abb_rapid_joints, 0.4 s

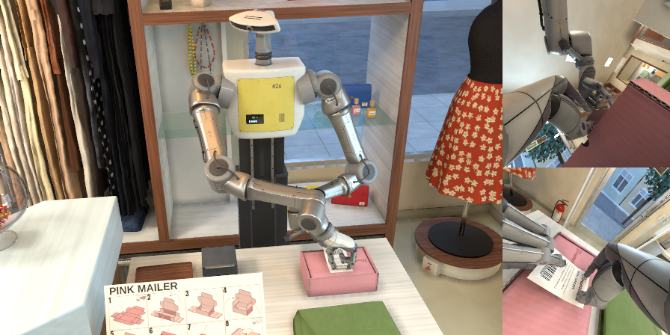R joints 60 6 -66 66 71 -51 -24, 621 188 92, 0 0 -100, 7 100 0, 18, tips 15 27 134, 16 76 136, 7 47 80, -11 43 71. L joints 10 26 -61 108 98 88 -103, 541 180 104, 78 49 -39, -46 3 -89, 11, tips 15 -31 133, 17 -70 136, 7 -46 77, -11 -43 71. Torso joints 869. Base. Camera 1902 -201 1118, -89 7 -45, 9 100 -3
T_ROB_R: MoveAbsJ [60.4,6.1,-66.3,66.3,71.5,-51.2,-24.0], vmax, fine, tool0;
T_ROB_R: g_MoveTo 18.3;
T_ROB_R: Set_thumb [14.7,26.9,133.9];
T_ROB_R: Set_index [15.6,76.1,135.8];
T_ROB_R: Set_middle [6.9,46.7,79.8];
T_ROB_R: Set_ring [-10.6,43.5,71.1];
T_ROB_L: MoveAbsJ [10.3,26.2,-60.5,107.6,98.2,87.6,-103.1], vmax, fine, tool0;
T_ROB_L: g_MoveTo 10.7;
T_ROB_L: Set_thumb [15.4,-31.1,133.3];
T_ROB_L: Set_index [16.8,-69.5,136.0];
T_ROB_L: Set_middle [7.3,-46.5,76.6];
T_ROB_L: Set_ring [-10.6,-43.1,70.7];
Set_torso [868.8];
Set_base [0.0,0.0,0.0];

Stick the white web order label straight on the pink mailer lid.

T_ROB_R: MoveAbsJ [59.9,5.5,-66.5,64.9,71.4,-50.5,-24.8], vmax, fine, tool0;
T_ROB_R: g_MoveTo 19.8;
T_ROB_R: Set_thumb [14.9,26.6,134.5];
T_ROB_R: Set_index [15.6,78.1,135.8];
T_ROB_R: Set_middle [6.8,46.8,79.9];
T_ROB_R: Set_ring [-10.6,42.9,71.7];
T_ROB_L: MoveAbsJ [10.0,26.4,-60.5,107.1,98.6,87.3,-102.9], vmax, fine, tool0;
T_ROB_L: g_MoveTo 23.0;
T_ROB_L: Set_thumb [13.4,-18.5,134.7];
T_ROB_L: Set_index [16.7,-69.2,135.9];
T_ROB_L: Set_middle [6.6,-46.9,79.9];
T_ROB_L: Set_ring [-10.6,-43.1,71.7];
Set_base [-0.1,0.0,0.0];
